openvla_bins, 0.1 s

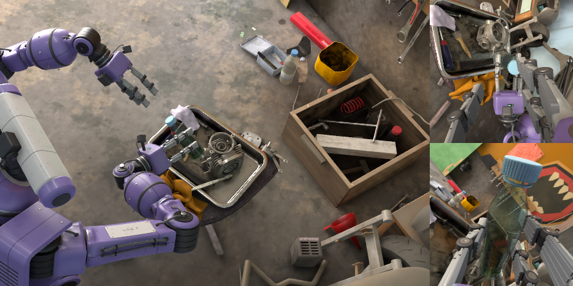R -101 -16 1742, 74 -50 45, 60 18 -78, 46. L -237 -150 1670, 62 65 44, 65 -11 -75, 60. Camera 2062, 9 -52 -85

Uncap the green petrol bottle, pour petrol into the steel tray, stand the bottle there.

122 123 128 124 132 123 73 128 128 128 148 148 143 119
